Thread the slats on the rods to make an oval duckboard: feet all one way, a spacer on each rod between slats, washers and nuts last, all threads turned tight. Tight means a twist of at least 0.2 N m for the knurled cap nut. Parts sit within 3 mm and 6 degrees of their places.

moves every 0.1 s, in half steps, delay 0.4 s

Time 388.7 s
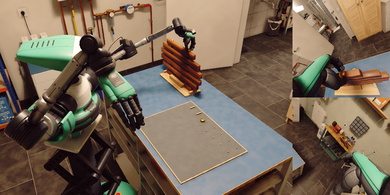C536 R478632405499600501570501428096t515488623i521606624m504606625r487607622l472604602e401640402 L555701651501600499450500414023t515471624i524433626m506433625r490460564l479461558e464686625

L497502500501576501500t501491498i499502499
L494502500500604503500t500494498m500503498r500500497l501500497
L496502501500614503500i500503499m500504498r500500497
L499502501500616503500t499493498i500504499l501500498
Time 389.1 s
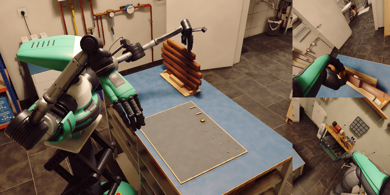C536 R478632405499600501570501428096t515488623i521606624m504606625r487607622l472604602e401640402 L556701651501600500475500403019t515469624i523436625m506434626r490460565l479461559e471686620

L500502500499614501500t499492498r500500497l500500498
L500500503499612501500l500500498
L503498506500610500500r500499497l500500498
L503498503500582497500r500499497l500499498
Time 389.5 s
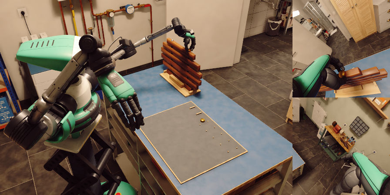C536 R477632405499600501570501428096t515488623i521606624m504606625r487607622l472604602e401640402 L555701651499600500415499448019t516469624i524436625m506434625r490460562l479461556e457685629

L503498500499540499500
L499498499499512499500
Lt497496499i499502499m500502499r500499499l500499499
L499498499500500500500t497495499r500498499
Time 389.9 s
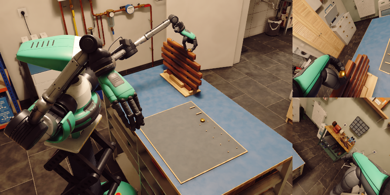C536 R478632405499600501570501428096t515488623i521606624m504606625r487607622l472604602e401640402 L555701651499600500402499518018t516469624i524436625m506434625r490460558l478460553e463684625

Lt498494498i499503499m500503499
Lt498493498m500504499
Lt499493498
L500498500500498500500t499497499i500501499m500502499
